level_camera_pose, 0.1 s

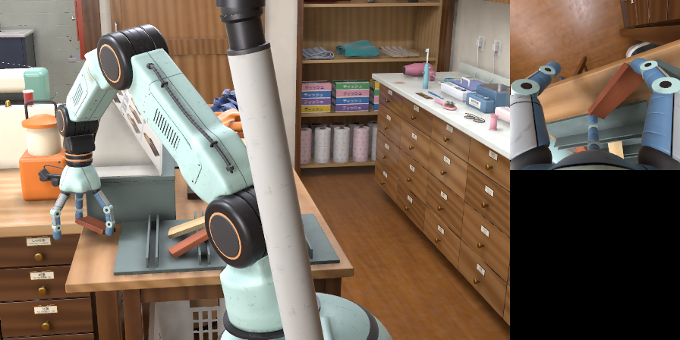R -400 595 1464, -2 100 -2, 69 3 72, 117, tips 0 -64 149, 60 30 148, -61 30 147. Base. Camera 633, 0 30 95, 100 0 0
R400649616498600498569503572117t500500500i500500500m500500500 B500500500

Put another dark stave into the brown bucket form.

R407644612499600497580503560102i488498502m513497502
